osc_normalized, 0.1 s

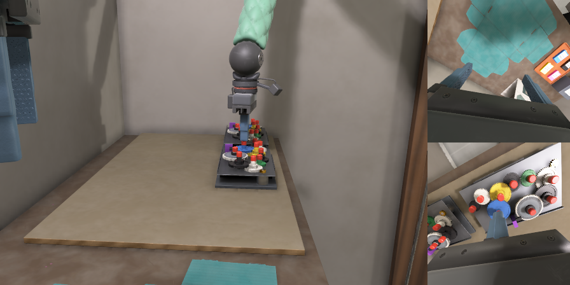R 272 -609 902, 0 0 -100, 57 82 0, 0. L 740 -13 1094, 0 0 -100, 0 100 0, 110. Base. Camera 693 297 1153, -33 -91 -26, -94 34 0

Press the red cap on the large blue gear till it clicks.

[-0.005, 0.004, -0.021, 0.000, 0.000, 0.000, 1.00, -0.003, 0.005, 0.002, 0.000, 0.000, 0.000, -1.00, 0.000, 0.000, 0.000]
